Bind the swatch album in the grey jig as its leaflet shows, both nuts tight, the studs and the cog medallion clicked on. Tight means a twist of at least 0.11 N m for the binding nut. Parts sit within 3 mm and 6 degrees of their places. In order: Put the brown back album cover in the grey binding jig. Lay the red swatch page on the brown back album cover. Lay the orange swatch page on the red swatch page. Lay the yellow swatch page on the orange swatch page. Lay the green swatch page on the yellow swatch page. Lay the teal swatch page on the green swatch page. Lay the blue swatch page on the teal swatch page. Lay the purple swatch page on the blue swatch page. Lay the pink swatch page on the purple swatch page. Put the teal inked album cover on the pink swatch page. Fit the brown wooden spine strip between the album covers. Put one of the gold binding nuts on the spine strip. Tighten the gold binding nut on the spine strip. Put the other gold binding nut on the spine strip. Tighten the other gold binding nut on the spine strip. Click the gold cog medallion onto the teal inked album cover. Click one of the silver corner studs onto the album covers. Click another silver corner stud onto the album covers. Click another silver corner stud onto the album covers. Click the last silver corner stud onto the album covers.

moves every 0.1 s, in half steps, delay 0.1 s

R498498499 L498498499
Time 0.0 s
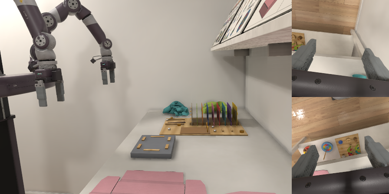C509 R410533472501600500527500596094e378414472 L445530604500600500527500596094e405419584

R501500496498498499500
R510502485498492493500
R527506468495480488500
R549510447491468479500
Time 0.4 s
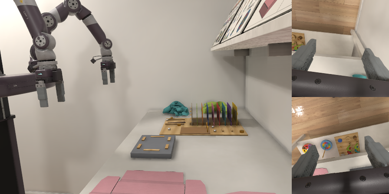C509 R412534470504600499523500597094e379415472 L445531605500600500527500596094e405419584

R568512432486454473500
R581510419484440466500
R590508414481428461500
R592504412476418457500
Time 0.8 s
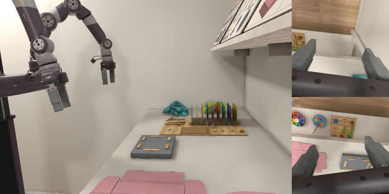C509 R427537456525597494487509599094e383418465 L445530604500600500527500596094e405419584

R588496417474406450500
R569490433474402447500
R544486454475398443500
R515482476478400439500 L496498499
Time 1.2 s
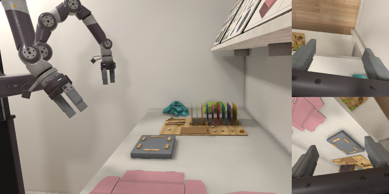C509 R444537440557582507436539566094e388425450 L445530604500600500527500596094e405419584

R484476494482402435500
R451470509488408433500
R422462515497416432500
R401456519503426432500
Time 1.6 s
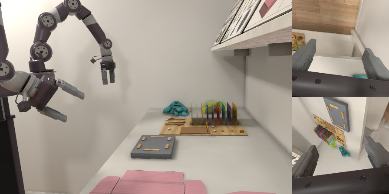C509 R439532439571554545436576509094e384434430 L445530604500600500527500596094e405419584

R388452518508436434500
R383450514513448438500
R389452511515458445500
R403456507516468453500
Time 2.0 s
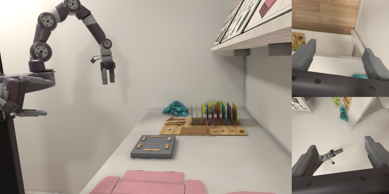C509 R416523442561520576476597493094e373444415 L444530604500600500527500596094e405419584

R422464503514476465500 L499498502
R445474503511484478500
R469486503507492488500
hold
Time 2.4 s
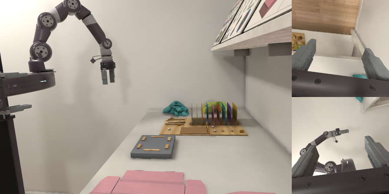C509 R401516443552501586499600500094e365450408 L444530604500600500527500596094e405419584

R496498502501498498500
hold
hold
hold
hold
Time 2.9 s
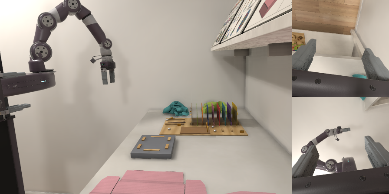C509 R401516443551500586500600500094e365450408 L444530604500600500527500596094e405419584

hold
R496496502
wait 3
B501500501
B507499505
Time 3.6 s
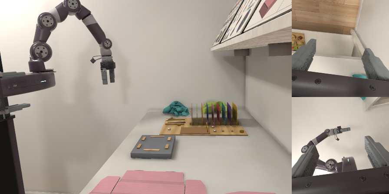C509 R401516443551500586500600500094e365450408 L444530604500600500527500596094e405419584

B516498511
B525496518
B533495524
B542495530
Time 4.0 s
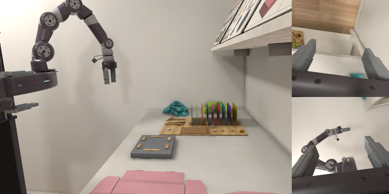C509 R410515443548500588500600500094e374450406 L448530606501600500523500597094e408419584

B549494534
B555493539
B560493543
R502500501 B565493546
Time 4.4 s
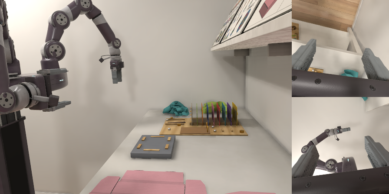C509 R443516443536500593500600500094e414450403 L460530609501600500511500599094e425419583

B567493548
B568493549
B567492548
B566492547
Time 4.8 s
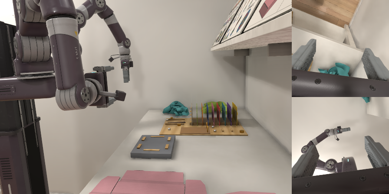C509 R477516448524500597500600500094e447450404 L473530615500600500498500600094e438419585

B563493545
B560493543
B554494538
B546494533
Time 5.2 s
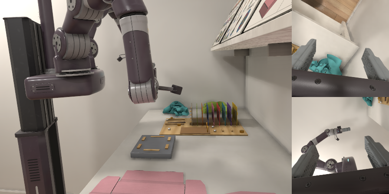C509 R510516458511500599500600500094e487450410 L484530623500600500485500599094e454419588

B539495528
B531496523
B522497516
B512498509
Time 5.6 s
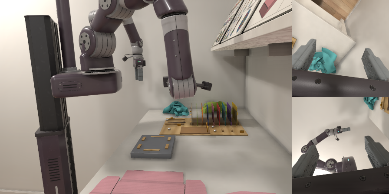C509 R530516466503500600500600500094e515450418 L491530629500600500477500597094e465419592

hold
hold
hold
hold
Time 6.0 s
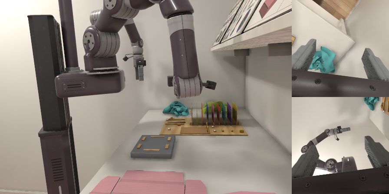C509 R531516467502500600500600500094e517450418 L490530629500600500477500597094e466419592

hold
hold
hold
hold
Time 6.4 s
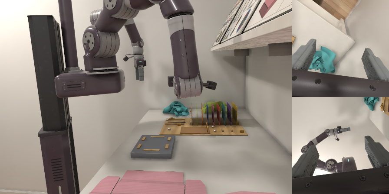C509 R531516467503500600500600500094e517450419 L491530629500600500477500597094e466419592

L516504472500504500482
L537510440501506498500
L551514420500508497500
L555514416500510497500
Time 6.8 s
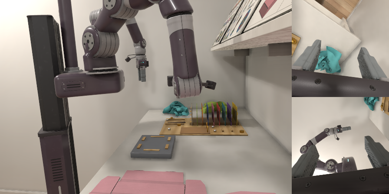C509 R531516467503500600500600500094e517450419 L498532618501600501480499598076e470419587

L556516414500510497500
L555516413497510497500
L555516413497510497500
L556516411498510496500
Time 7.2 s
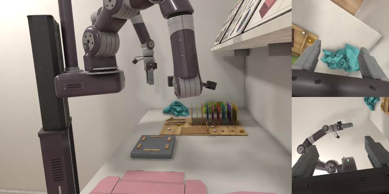C509 R531516467503500600500600500094e517450419 L509535602501600501487500599076e476419581

L556516411498510496500
L558516413498510496500
L558516413498510496500
L556516414498510496500
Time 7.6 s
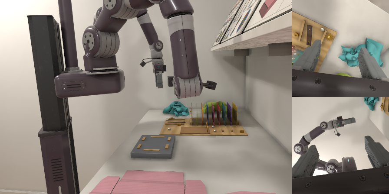C509 R531516467503500600500600500094e517450419 L521539584503600501494499600076e484422572

L556514414498510496500
L558514413497510497500
L559516411497510497500
L556516414498510496500
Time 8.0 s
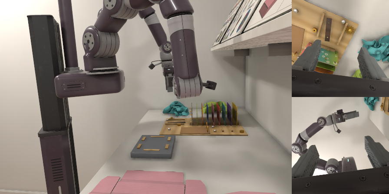C509 R531516467503500600500600500094e517450418 L535543563504600500502500600076e495427559

L556516414498510496500
L558516413498510496500
L558516413498510496500
L559514414498510496500
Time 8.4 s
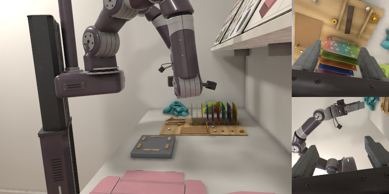C509 R531516467503500600500600500094e517450418 L546546546506600500508499600076e500432551

L558516413498510496500
L556516414498510496500
L558516413497510497500
L555516418497510497500
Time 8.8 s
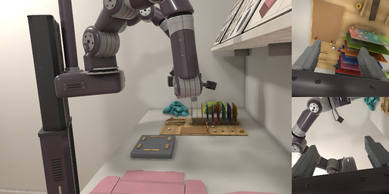C509 R531516467503500600500600500094e517450419 L561551525507600499516500599076e508445538

L543526437498508496500
L526532459498506496500
L511522483
L501506496500502497500
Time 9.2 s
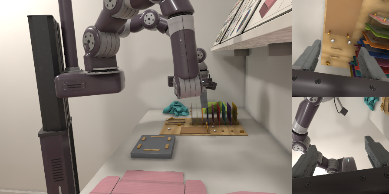C509 R531516467503500600500600500094e517450419 L567556516508600498521500598076e511454533

hold
hold
hold
hold
hold
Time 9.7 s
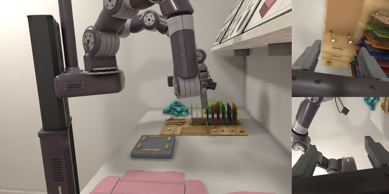C509 R531516467503500600500600500094e517450419 L567556515509600498521500598076e511454532

L497496503
hold
hold
hold
L501522498500500500496
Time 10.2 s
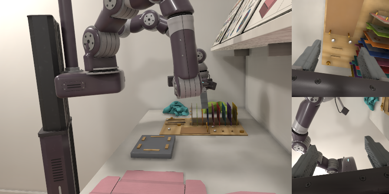C509 R531516467503500600500600500094e517450419 L567556516509600498521500598076e511454532

L503544497
L503552497
L501550498
L501548498
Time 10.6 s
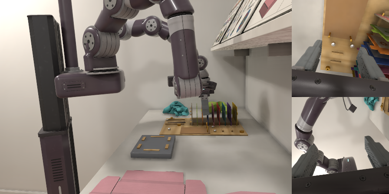C509 R531516467503500600500600500094e517450419 L568566515508600499521500598072e513463531

L502546501
L502548501
L502546501
L500538500
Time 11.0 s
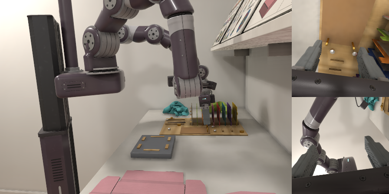C509 R531516467503500600500600500094e517450419 L569576515508600499521500598072e515470531

L500524500
L499512502
L499502502
hold
